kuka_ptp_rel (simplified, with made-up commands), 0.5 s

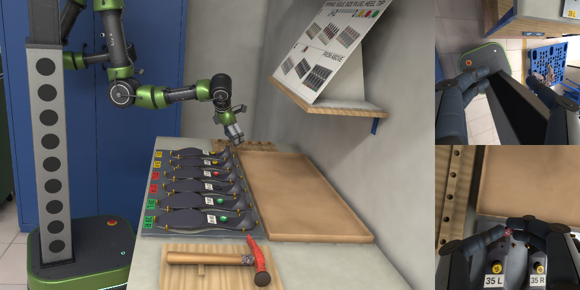R joints 35 3 102 35 -99 59, 502 -438 865, 38 -26 -89, -12 -97 23, 5, tips 0 -12 129, 12 7 129, -12 14 132. L joints -15 -35 138 65 -99 90, 197 26 932, -3 -42 -91, -43 -81 39, 58, tips 0 39 146, 12 -37 147, -12 -37 147. Torso joints 654. Base. Camera -158 -1576 1321, 43 84 -33, 90 -42 9

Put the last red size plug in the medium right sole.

R: PTP_REL {A1 4.51, A2 -2.53, A3 2.96, A4 -11.27, A5 -4.45, A6 -32.52}
R: GRIP(2.0)
L: GRIP(58.3)
